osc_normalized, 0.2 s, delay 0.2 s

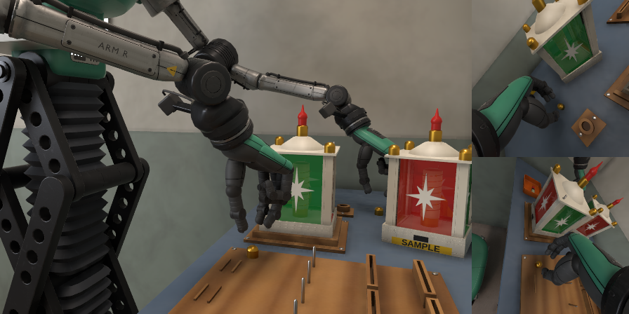R 379 -83 866, 0 0 -100, 50 87 0, 28, tips 15 25 124, 24 69 125, 6 68 126, -10 40 65, -21 39 59. L 564 254 856, 0 0 -100, -94 34 0, 28, tips 15 -25 124, 23 -68 125, 6 -68 125, -10 -41 66, -22 -39 59. Base. Camera 523 -604 1028, -31 94 -13, 95 31 0

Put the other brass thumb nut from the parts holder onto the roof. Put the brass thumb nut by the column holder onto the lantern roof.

[-0.005, 0.005, -0.042, 0.007, 0.002, 0.000, 0.41, 0.000, 0.000, 0.000, 0.000, 0.000, 0.000, 0.000, 0.000, 0.000, 0.000, 0.000, 0.000, 0.000, 0.000, 0.000, 0.006, -0.005, -0.042, 0.002, -0.006, 0.000, 0.41, 0.000, 0.000, 0.000, 0.000, 0.000, 0.000, 0.000, 0.000, 0.000, 0.000, 0.000, 0.000, 0.000, 0.000, 0.000, 0.000, 0.000, 0.000]
